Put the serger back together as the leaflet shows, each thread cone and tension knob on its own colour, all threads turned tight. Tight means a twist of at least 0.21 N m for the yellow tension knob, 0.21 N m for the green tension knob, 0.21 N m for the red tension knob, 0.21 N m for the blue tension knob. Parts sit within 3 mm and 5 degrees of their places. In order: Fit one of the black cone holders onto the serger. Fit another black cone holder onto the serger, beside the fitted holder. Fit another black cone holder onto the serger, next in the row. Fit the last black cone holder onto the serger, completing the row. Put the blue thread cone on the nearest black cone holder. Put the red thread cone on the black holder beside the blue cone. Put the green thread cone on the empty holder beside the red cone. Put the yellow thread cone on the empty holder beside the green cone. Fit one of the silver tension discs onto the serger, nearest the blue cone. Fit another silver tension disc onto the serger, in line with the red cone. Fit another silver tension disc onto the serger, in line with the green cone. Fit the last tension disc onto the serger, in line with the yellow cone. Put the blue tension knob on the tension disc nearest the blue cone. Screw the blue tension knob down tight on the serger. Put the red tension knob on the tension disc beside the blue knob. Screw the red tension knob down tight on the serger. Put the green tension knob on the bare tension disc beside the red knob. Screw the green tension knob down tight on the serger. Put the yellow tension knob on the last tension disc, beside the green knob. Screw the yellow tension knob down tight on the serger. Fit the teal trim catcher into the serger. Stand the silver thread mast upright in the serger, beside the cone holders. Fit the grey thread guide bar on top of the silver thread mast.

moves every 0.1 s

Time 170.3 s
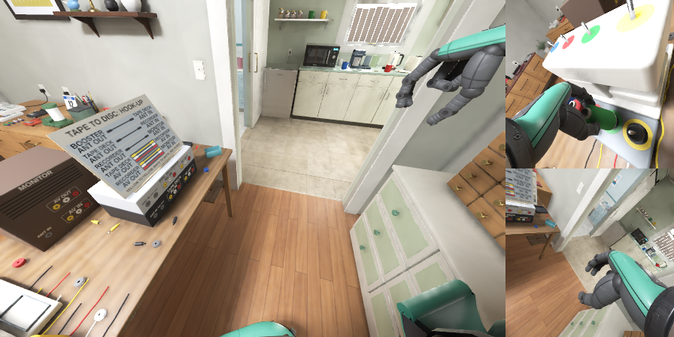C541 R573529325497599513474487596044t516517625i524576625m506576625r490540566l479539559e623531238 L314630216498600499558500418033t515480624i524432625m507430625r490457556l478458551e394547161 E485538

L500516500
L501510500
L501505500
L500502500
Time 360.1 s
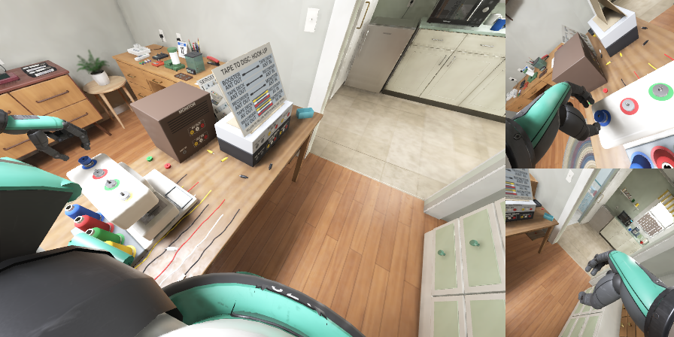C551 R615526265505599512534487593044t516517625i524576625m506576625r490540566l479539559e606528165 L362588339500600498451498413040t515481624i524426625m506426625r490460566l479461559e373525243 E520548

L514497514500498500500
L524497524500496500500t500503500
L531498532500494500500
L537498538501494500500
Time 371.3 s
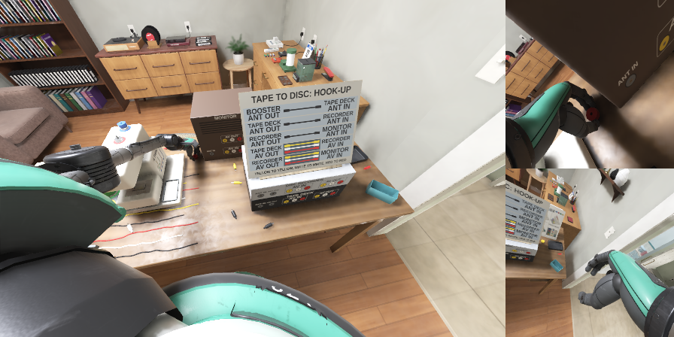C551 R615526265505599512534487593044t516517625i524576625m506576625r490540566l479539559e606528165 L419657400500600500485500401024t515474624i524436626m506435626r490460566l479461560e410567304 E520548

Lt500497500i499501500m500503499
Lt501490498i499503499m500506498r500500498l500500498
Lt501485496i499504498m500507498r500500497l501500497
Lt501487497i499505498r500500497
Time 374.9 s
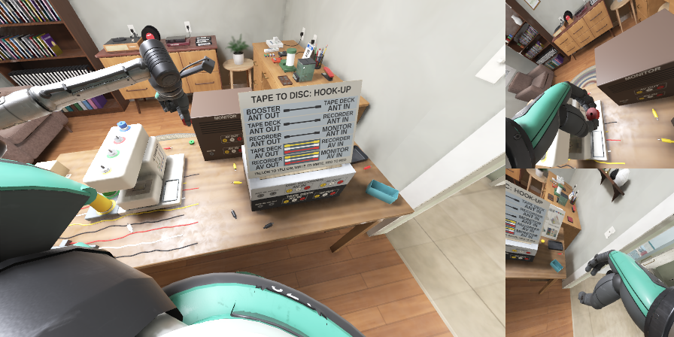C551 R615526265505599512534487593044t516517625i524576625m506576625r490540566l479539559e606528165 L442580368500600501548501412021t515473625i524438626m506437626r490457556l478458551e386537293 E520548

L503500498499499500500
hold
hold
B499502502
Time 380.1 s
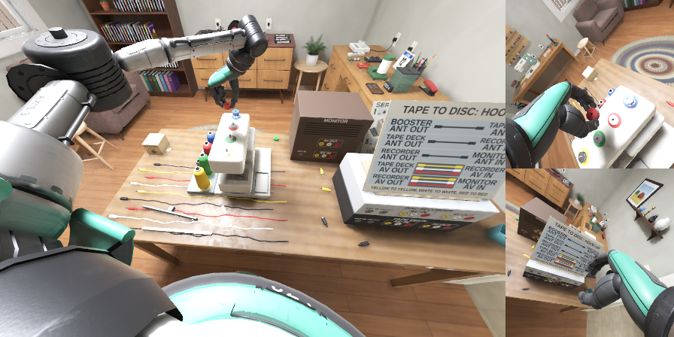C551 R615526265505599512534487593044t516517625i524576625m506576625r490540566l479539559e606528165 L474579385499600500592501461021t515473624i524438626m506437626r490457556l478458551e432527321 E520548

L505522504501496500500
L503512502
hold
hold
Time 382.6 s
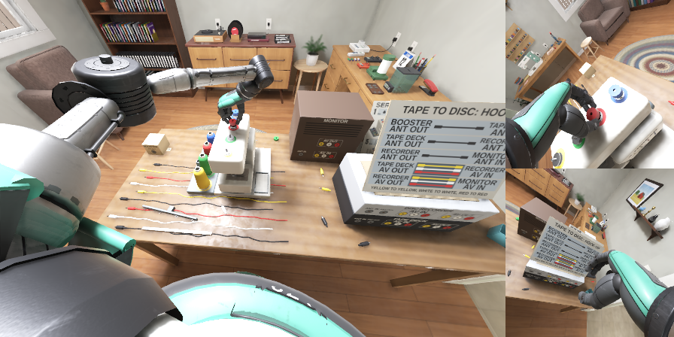C551 R615526265505599512534487593044t516517625i524576625m506576625r490540566l479539559e606528165 L476596387494600502593506464020t515473624i524438626m506437625r490457556l478458551e439535323 E520548

hold
hold
L500501499500508500500
L500501499500518501500
L500500500499534501500e467491494
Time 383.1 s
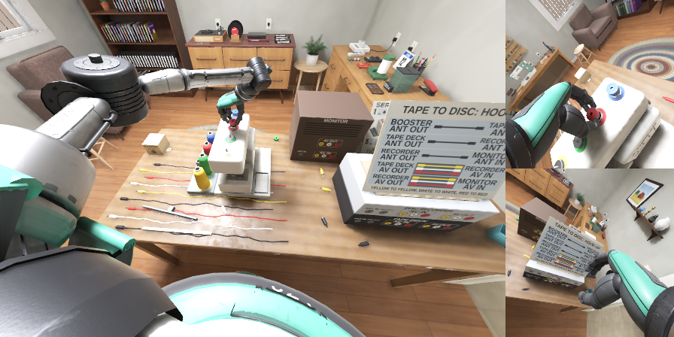C551 R615526265505599512534487593044t516517625i524576625m506576625r490540566l479539559e606528165 L476596387494600503585506448020t516473624i524438626m506437625r490457556l478458551e435535322 E520548

L500501500499548500500
L499501499499555500500
L499501499499557500500e448495480
L500501499499557501500t499483496i498509497m500510496
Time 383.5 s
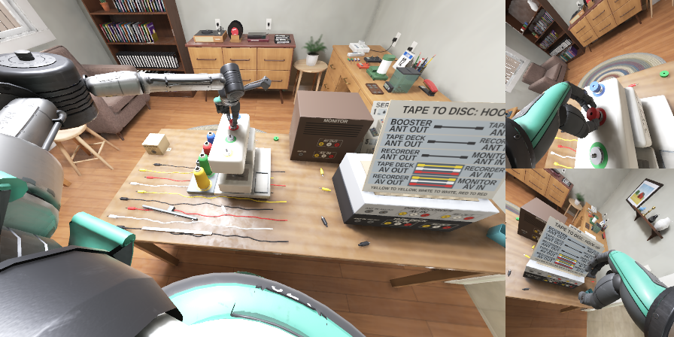C551 R615526265505599513534487593044t516517625i524576625m506576625r490540566l479539559e606528165 L477596386497600504523505403020t516473624i524438626m506437625r490457556l478458551e415532316 E520548

L500501499499556500500
L499501499499551500500e471498482
L498501499499546500500
L498501500499542500500
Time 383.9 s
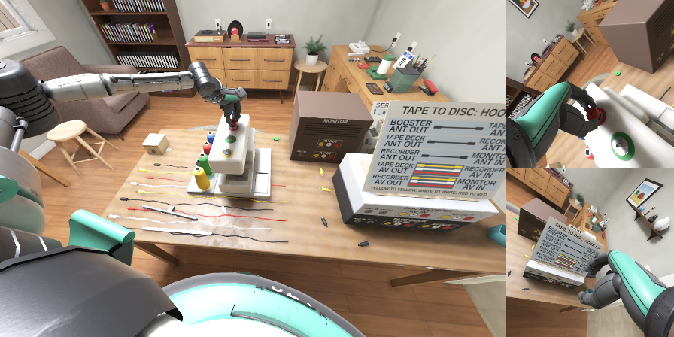C551 R615526265505599513534487593044t516517625i524576625m506576625r490540566l479539559e606528165 L477596386498600504453502412021t515473624i524438626m506437626r490457556l478458551e403531309 E520548

L498501500499540499500
L498501500499538499500
L498501501499538499500
L498501501499541500500e515518510
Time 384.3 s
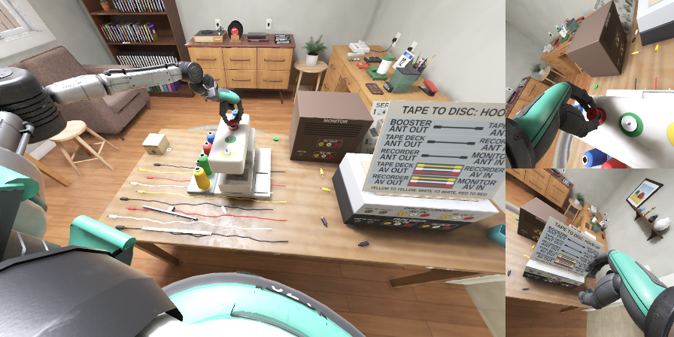C551 R615526265505599513534487593044t516517625i524576625m506576625r490540566l479539559e606528165 L476596386500600503417502444021t515473624i524438626m506437625r490457556l478458551e403534309 E520548

L499501501499543499500e523523514
L498501501499546499500
L498501502499548500500
L499501501499543500500
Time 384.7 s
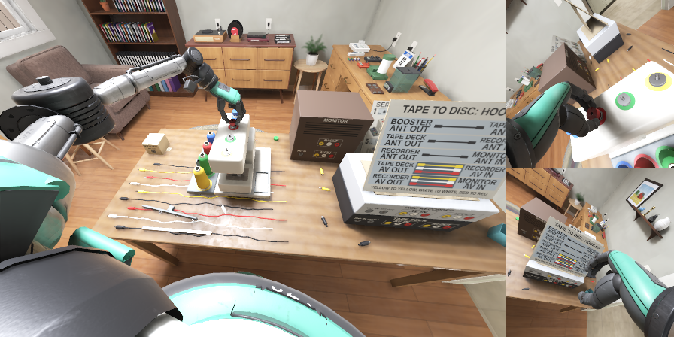C551 R615525265505599513534487593044t516517625i524576625m506576625r490540566l479539559e606528165 L476595386501600501401501514021t516473624i524437626m506437625r490457556l478458551e416540317 E520548

L499501501499530499500
L499501501499518500500t498491498i499506499m500506498
L499501501499510500500t500499500i500501500m500501500
L499501501499505501500t500501500i500499500m500499500
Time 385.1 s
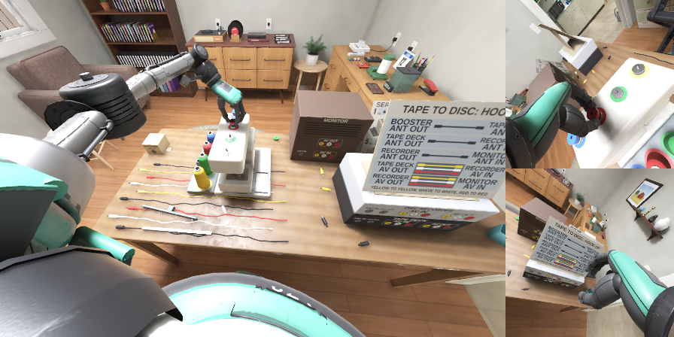C551 R615525265505599513534487593044t516517625i524576625m506576625r490540566l479539559e606528165 L476595386502600500407502536022t517473625i524436626m506436626r490457556l478458551e430541321 E520548

Lt500501500i500498500m500499500
Lt499502500i500498500m500498500
L500501500500500500500t499503500i500498500m500498500
L500500499t499506500i499492499m500492499r500501502l500501501
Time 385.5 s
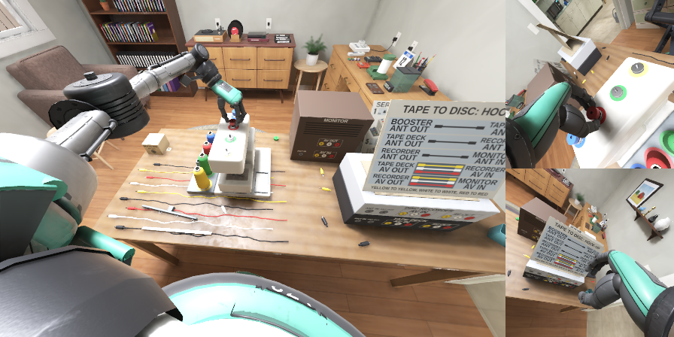C551 R615525265505599512534487593044t516517625i524576625m506576625r490540566l479539559e606528165 L476596387501600499407502538027t516475625i524433626m506434626r490457556l478458551e432541321 E520548

Lt499504500i499493499m500493499r500502506l501502505
Lt499502500i500496500m500496500r500501504l500501504
Lr500503504l500501503
L500500500500496500500i500501500r500502504l500500502
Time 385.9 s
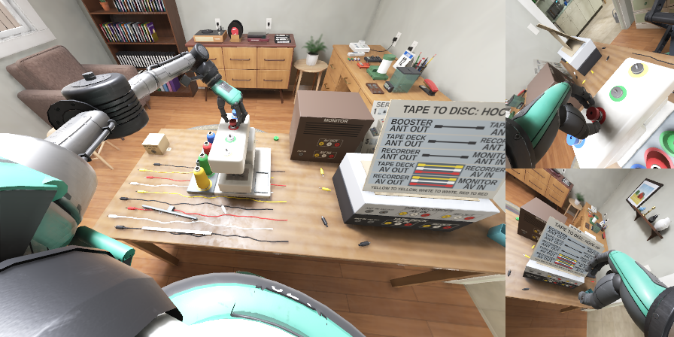C551 R615525265505599512534487593044t516517625i524576625m506576625r490540566l479539559e606528165 L476596386501600499407502537037t515479625i524428626m506428626r490460561l478460555e431541321 E520548

L499500499500489500500
L499499498500477501500l500500502
L500499498500462501500r500500502e448496481
L501499499501452501500l500500502
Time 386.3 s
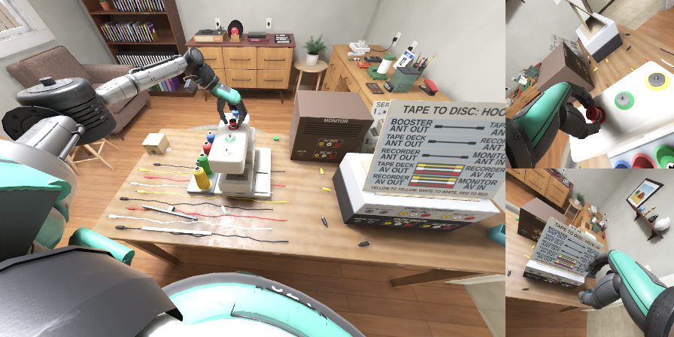C551 R615526265504599512534487593044t516517625i524576625m506576625r490540566l479539559e606528165 L476596386500600500400500506036t515479625i523428625m506428626r490461564l478460557e417541316 E520548

L501499499501452501500r500499501
L502499499500455500500r500499501l501500501
L502499500500457500500
L502500501500457500500l501501501e488487492
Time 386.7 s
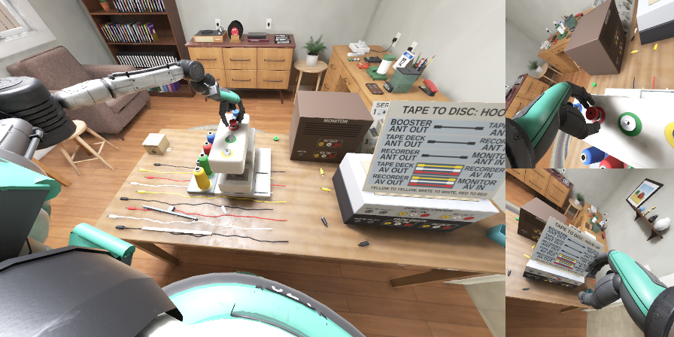C551 R615526265505599512534487593044t516517625i524576625m506576625r490540566l479539559e606528165 L476596386498600500418499443036t515479625i523428625m506428626r490460566l479460559e404537310 E520548

L502500500500457500500
L501499500501456500500
L501500501501454500500
L501500502501450500500
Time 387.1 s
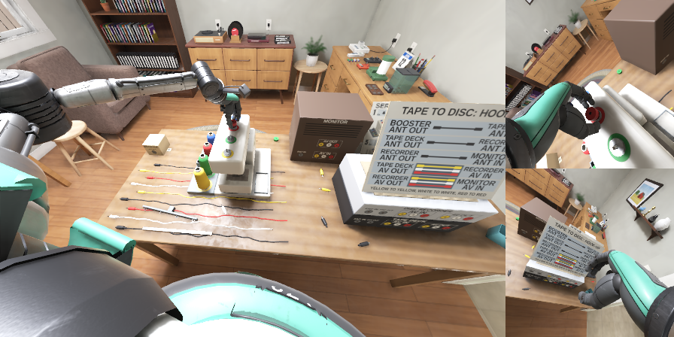C551 R615526265505599512534487593044t516517625i524576625m506576625r490540566l479539559e606528165 L477596386500600500476500403036t515479625i523428625m506428626r490460566l479461560e404535310 E520548

L501500502500446501500
L500500502500444501500
L500500502500443501500
L499500501500443501500e550503520
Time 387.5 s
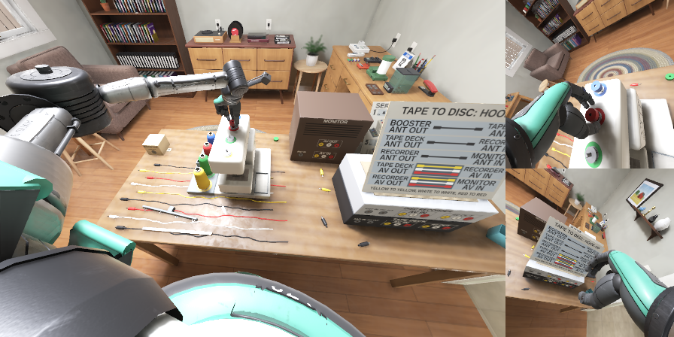C551 R615526265505599512534487593044t516517625i524576625m506576625r490540566l479539559e606528165 L477596387500600500554500416036t515479625i523428625m506428626r490460566l479461560e417537317 E520548

L499500500500443501500t500498500i500501500m500501500
L499499500499452502500t500494500i500505500m500506500
L500499499499467501500
L500500498499482501500t500494500i500505500m500506500
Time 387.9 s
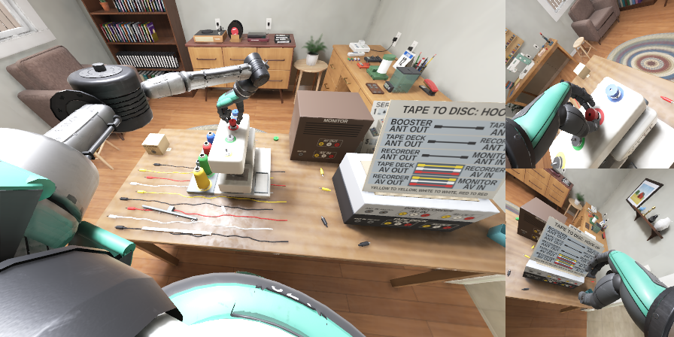C551 R615526265505599512534487593044t516517625i524576625m506576625r490540566l479539559e606528165 L476596387499600501591501458027t515475625i523432626m506432626r490460566l479461560e435538322 E520548

L499500498499493501500t500495500i500505500m500506500
Lt499500500i500505500m500501500
Li500506500m500501499
Li500506500
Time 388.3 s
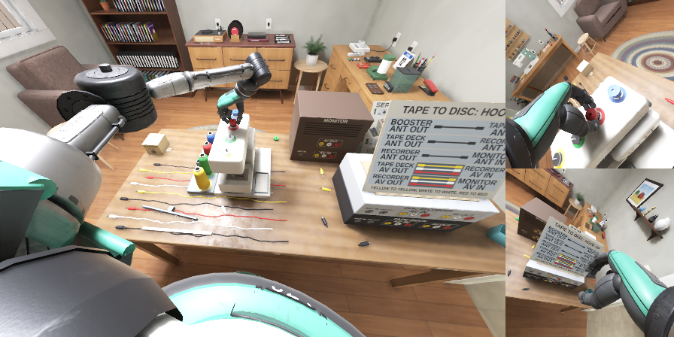C551 R615526265505599512534487593044t516517625i524576625m506576625r490540566l479539559e606528165 L476596387498600500593501464024t515475625i524438626m506434626r490460566l479461560e437538322 E520548

L500500500500505500500t500492498i500502499m500505498
L500500499500512500500t501485497i499504498m500508498r500500498l500499498
L500500499500526500500t501481495i499506497m500509497r500500497l500500497e474494496
L500500500500543500500t500486496i499506498m500507498l501500497
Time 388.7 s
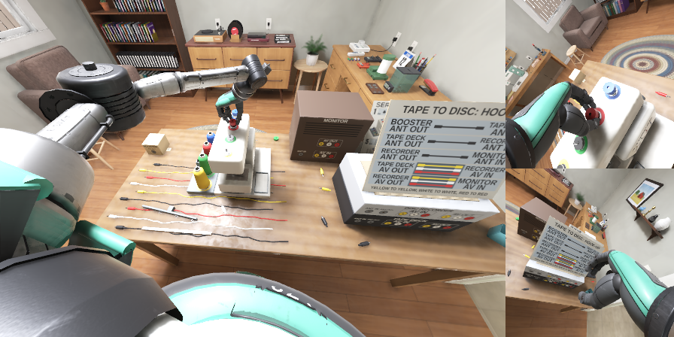C551 R615526265505599512534487593044t516517625i524576625m506576625r490540566l479539559e606528165 L476596387498600500580501440020t517472625i524438625m506435626r490460564l479461557e432537321 E520548

L500500499499553500500t499485496i499507498m500508497r500500497l501500498
L500499499499556500500t499483495m500509497r500500497l501499498e452494483
L500500499500557500500t499482494i498508497m500510496l500500498
L499500498500557500500r500500497l500500498
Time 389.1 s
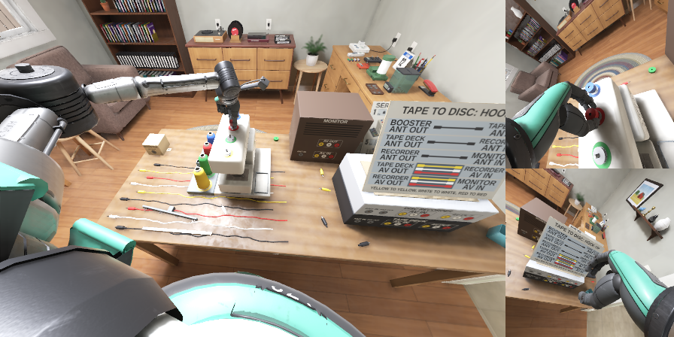C551 R615526265505599513534487593044t516517625i524576625m506576625r490540566l479539559e606528165 L477596386497600500511500401020t517472624i524439625m506435626r490460561l479460555e413535315 E520548

L499500498500554500500i499507498l500500498
L499500499499551500500t499482495r500499497l500499498e478498486
L498500499499548499500
L498499500499545499500
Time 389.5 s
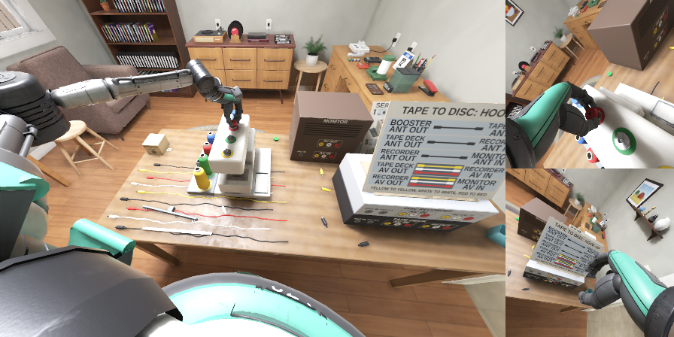C551 R615526265505599513534487593044t516517625i524576625m506576625r490540566l479539559e606528165 L477596386497600500449499414020t517471624i524438625m506435626r490459558l479460553e403535309 E520548

L498500500499543499500r499499498l500499499
L498500500499543499500
L498499501499544499500
L498500501499545499500t498483494i498508497r500498499l500499499
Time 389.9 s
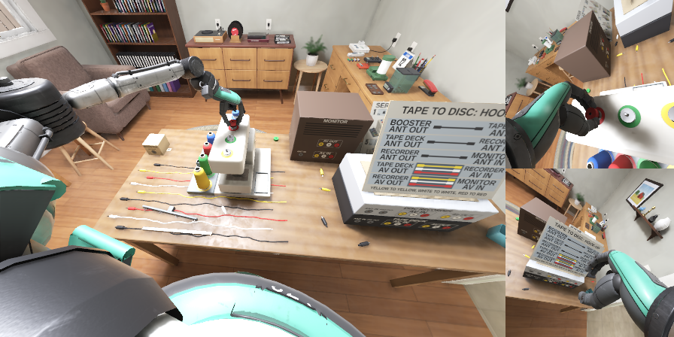C551 R615526265505599513534487593044t516517625i524576625m506576625r490540566l479539559e606528165 L476596386497600501405498468020t517471625i524438625m507435626r490459556l478459552e406538311 E520548

L498500501499549499500
L498500501499551500500
L499499501499540500500
L499499501499525500500t498486496i499507498m500508497
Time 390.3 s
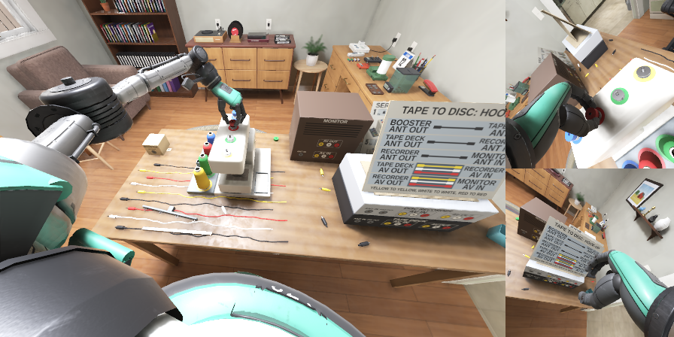C551 R615526265505599512534487593044t516517625i524576625m506576625r490540566l479539559e606528165 L476596386498600501404498529020t517471624i524438625m507435625r490457556l478458551e423542319 E520548

L499499501499513500500t499495499i500502499m500503499
L499499501499507500500t500501500i500499500m500499500
Li500499500m500499500
Lt500502500i499498500m500498500
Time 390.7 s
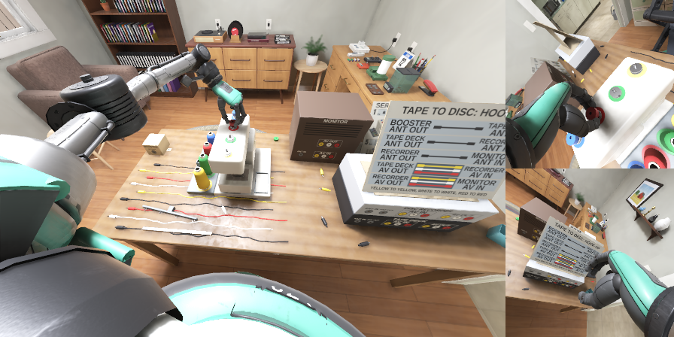C551 R615526265505599512534487593044t516517625i524576625m506576625r490540566l479539559e606528165 L476596386498600500407498538024t518473624i525436625m507433626r490457556l478458551e430541321 E520548

Lt499502500i499498500m500498500
Lt499505500i500494500m500495500r500501501l500501501
Lt499505500i500492500r500502504l500502503
Lt498504500i500494500l501502506
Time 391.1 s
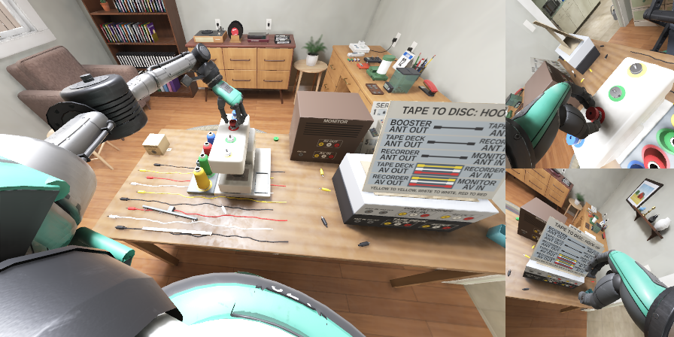C551 R615526265505599512534487593044t516517625i524576625m506576625r490540566l479539559e606528165 L476596386498600500407498538034t517477624i524429625m507428626r490459558l478459553e430541321 E520548

L500500499500499500500i500498500r500501506l501501503
L501500499500493500500l501502503
L501500500500484500500m500500499r500500504l501501503
L500500500501468500500r500500502
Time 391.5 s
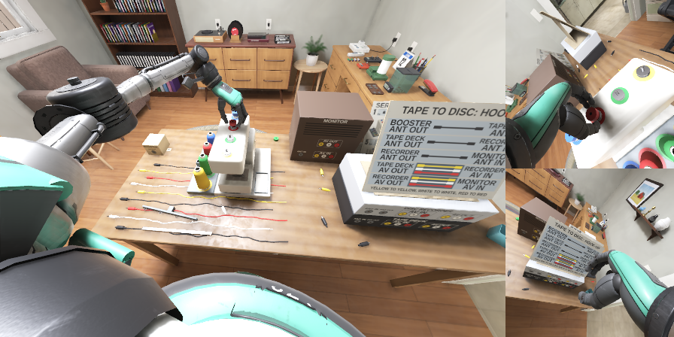C551 R615526265505599512534487593044t516517625i524576625m506576625r490540566l479539559e606528165 L476596386497600500402498522036t515479624i524428625m507428625r490459564l479461558e425542319 E520548

L500499500501454500500r500500502l500500502e446498479
L500499499500449500500r500500502
L502499499500450499500l500500501
L502499500501453499500
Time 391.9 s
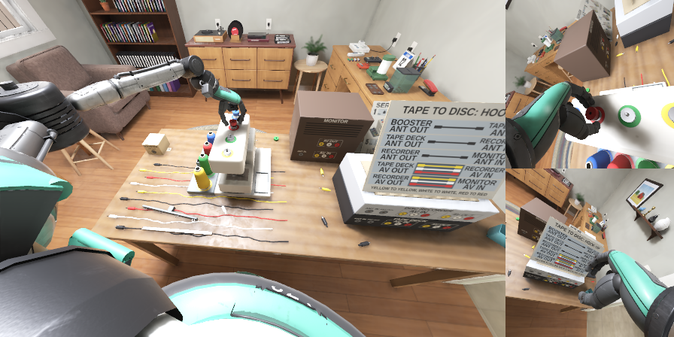C551 R615526265505599513534487593044t516517625i524576625m506576625r490540566l479539559e606528165 L477596386498600499412497452036t515479624i524428625m507428625r490459566l479461559e407540312 E520548

L502499501502456499500e484487491
L502500500501457500500
L501500500501456500500
L500499501501453500500
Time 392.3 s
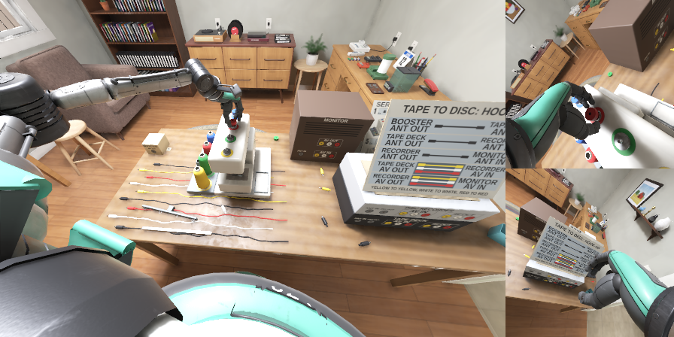C551 R615525265505599512534487593044t516517625i524576625m506576625r490540566l479539559e606528165 L477596385499600499457499410036t515479624i524428625m507428625r490459566l479461559e403536309 E520548

L500500502501449500500
L501500502501446500500
L501500502501444501500
L500500502500443501500
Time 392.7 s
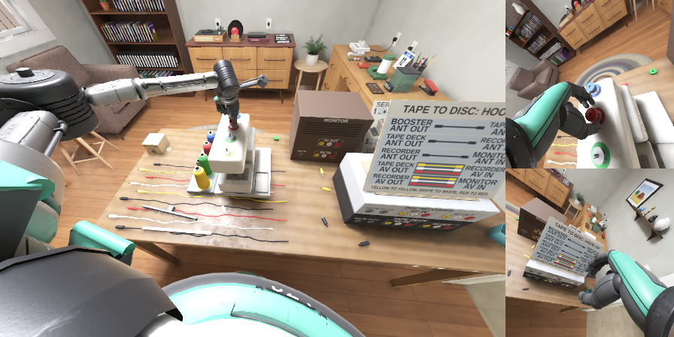C551 R615525265505599512534487593044t516517625i524576625m506576625r490540566l479539559e606528165 L477596386500600500523500403036t515479624i524428625m507428625r490459566l479461559e412537315 E520548

L499500501500442501500
L499500500500442501500
L499500499499451501500t500495500i500505500m500504500e549504512
L500500499499466501500
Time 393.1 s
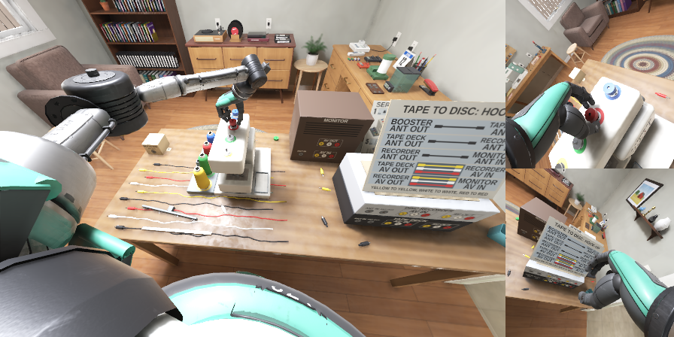C551 R615526265505599512534487593044t516517625i524576625m506576625r490540566l479539559e606528165 L476596387499600501589501454031t515476624i524430625m507430625r490459566l479461559e432540321 E520548

L499499499499481501500t500495500i500505500m500504500
L499501499499492501500t500496500i500505500m500504500
Lt500496500i500505500m500504500
L500500499t499501500i500505500m500504500
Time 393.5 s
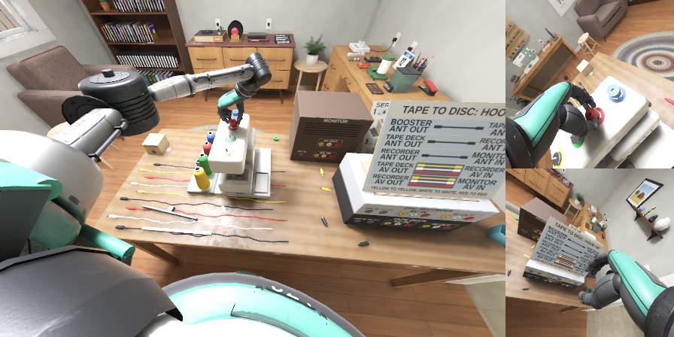C551 R615526265505599512534487593044t516517625i524576625m506576625r490540566l479539559e606528165 L476596387499600500593501464023t516473625i524437625m507434625r490459566l479461559e438540322 E520548

Li500505500m500499500
L500500500500504500500t500497500i499501500m500501500
L500500499500512500500t501490498i499503499m499504499r500500499l500500499
L500499499500525500500t501485497i498506498m499507498r500500497l501500497
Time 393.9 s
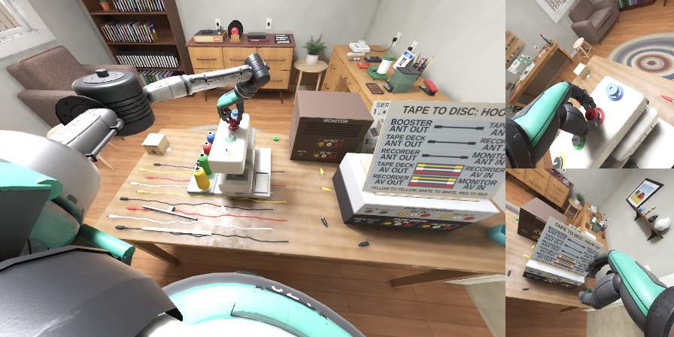C551 R615526265505599512534487593044t516517625i524576625m506576625r490540566l479539559e606528165 L476596387498600500590502457022t516473625i524437626m506434625r490459566l479461559e435540322 E520548

L500500499499541500500
L500500499499552500500t499486496i499508497m500507497r500500497l501499497e453492488
L500500499500556500500t499485495i499508497m500508497r500500497l501500497
L500500498500557500500t499483495i499509497l500500498
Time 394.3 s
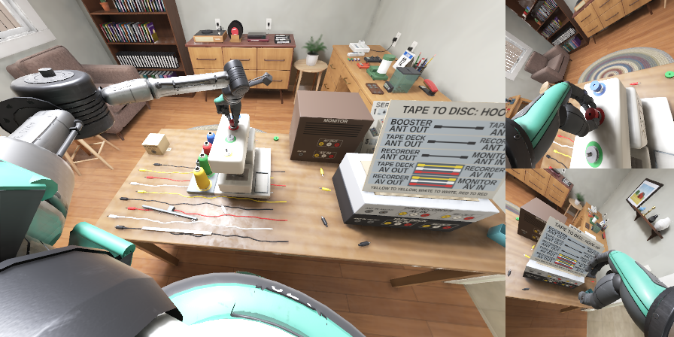C551 R615526265505599513534487593044t516517625i524576625m506576625r490540566l479539559e606528165 L477596387498600500533501406020t516472624i524439625m506435625r490459561l479461555e418538317 E520548

L500500498499557500500t499482494m500508497r500500497l500500498
L499500498499555500500l500500498e468496482
L499500498499551499500t499483495r500499497l500499498
L499500499499548499500e485495490
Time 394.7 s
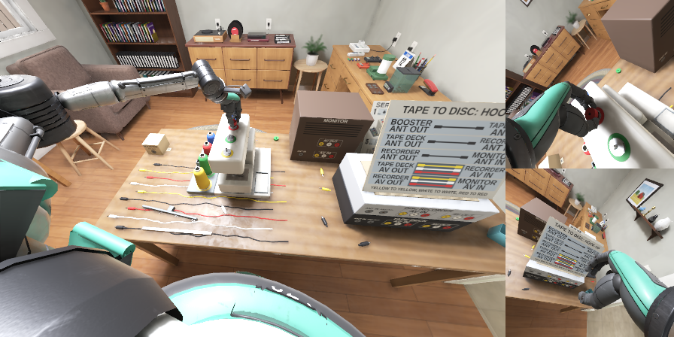C551 R615526265505599513534487593044t516517625i524576625m506576625r490540566l479539559e606528165 L477596385497600500458499409019t516471624i524439625m506434625r490459558l479460553e404537310 E520548

L498499500500545499500
L498499500500543499500t499483495m500509497r499499498l500499499
L498499500499543499500
L498499501499544499500
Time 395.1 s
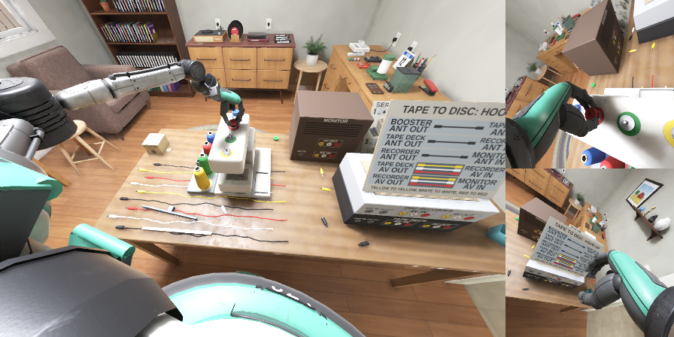C551 R615526265505599513534487593044t516517625i524576625m506576625r490540566l479539559e606528165 L477596385497600501413498452020t515471624i524439625m506434625r490458556l478459551e404538310 E520548

L498499501499546499500
L498499501499549500500
L498499502499551500500e551503524
L499499502499541499500
